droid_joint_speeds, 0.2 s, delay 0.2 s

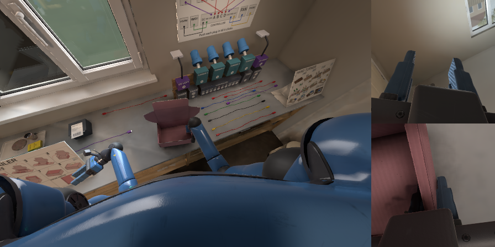R joints -16 0 93 -4 -81 16, 476 -121 46, 23 -1 -97, -1 -100 1, 13. L joints 24 -6 90 -87 -99 -113, 242 527 203, -55 83 -3, -73 -47 49, 48. Torso joints 759. Base. Camera 95 -13 886, 47 -8 -88, -16 -99 0

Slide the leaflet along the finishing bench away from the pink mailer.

[0.03, -0.01, 0.02, 0.02, 0.01, -0.02, 0.93, -0.03, -0.02, 0.04, -0.01, -0.03, -0.01, 0.49, 0.000, 0.004, 0.023, -0.06]
